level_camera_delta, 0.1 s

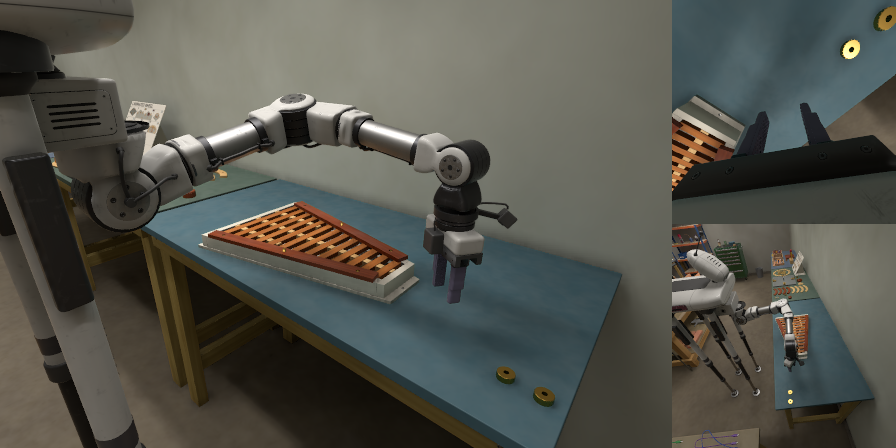R 192 367 580, 0 100 0, 22 1 -98, 45. Base. Camera 468, 0 39 92, 100 1 0

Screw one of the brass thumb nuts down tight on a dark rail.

R535500448499473499500 B500500500
